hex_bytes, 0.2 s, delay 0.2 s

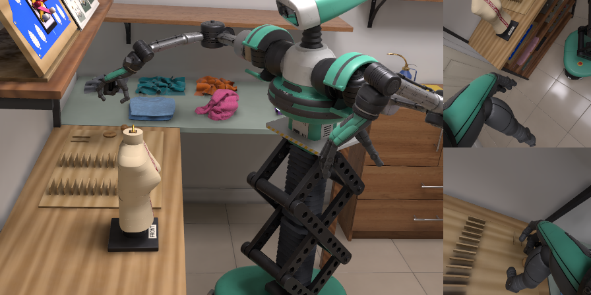R -356 699 1904, -2 99 -10, -97 0 22, 37, tips 15 11 113, 15 82 113, 6 44 75, -10 41 66, -22 39 60. L 338 548 1151, 34 93 -9, 90 -36 -25, 96, tips 15 12 123, 21 -106 124, 4 -106 125, -13 -107 122, -28 -104 102. Base. Camera 910, 2 41 91, 100 -6 0

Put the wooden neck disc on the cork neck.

65C8F897B8067BE89D9D5800800800800800800800800800800800800800800800800800800800800800000800800800800800800800800800800800800800800800800800800
